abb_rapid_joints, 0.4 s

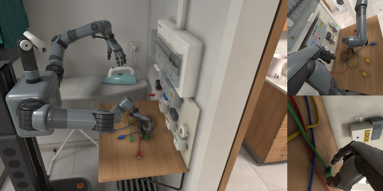R joints 85 28 -98 92 43 -107 86, 605 -82 23, -1 -68 -74, 96 -20 17, 18, tips 17 23 124, 26 71 125, 6 44 75, -13 40 67. L joints 71 112 -36 116 134 -78 -19, 450 298 335, 2 7 -100, -60 80 4, 96, tips 17 13 122, 29 -106 123, 6 -107 125, -18 -107 121. Torso joints 593. Base. Camera 420 -981 815, 15 85 -50, 99 -16 3
T_ROB_R: MoveAbsJ [84.6,27.9,-98.2,91.8,42.8,-107.3,85.6], vmax, fine, tool0;
T_ROB_R: g_MoveTo 17.9;
T_ROB_R: Set_thumb [17.1,22.7,123.9];
T_ROB_R: Set_index [25.7,70.5,125.2];
T_ROB_R: Set_middle [5.6,43.5,75.0];
T_ROB_R: Set_ring [-13.1,40.2,66.6];
T_ROB_L: MoveAbsJ [71.2,112.1,-35.6,116.4,133.6,-77.7,-19.0], vmax, fine, tool0;
T_ROB_L: g_MoveTo 96.0;
T_ROB_L: Set_thumb [16.8,12.6,122.0];
T_ROB_L: Set_index [29.1,-106.0,123.5];
T_ROB_L: Set_middle [5.6,-106.9,124.6];
T_ROB_L: Set_ring [-18.0,-107.0,121.0];
Set_torso [593.4];
Set_base [0.0,0.0,0.0];

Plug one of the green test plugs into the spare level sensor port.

T_ROB_R: MoveAbsJ [84.1,27.5,-98.5,91.2,42.4,-106.8,85.9], vmax, fine, tool0;
T_ROB_R: g_MoveTo 12.5;
T_ROB_R: Set_thumb [16.6,29.2,123.7];
T_ROB_R: Set_index [24.7,64.5,125.2];
T_ROB_R: Set_middle [5.6,43.6,74.4];
T_ROB_R: Set_ring [-13.1,40.2,66.7];
T_ROB_L: MoveAbsJ [71.2,111.9,-35.6,116.3,133.5,-77.7,-19.0], vmax, fine, tool0;
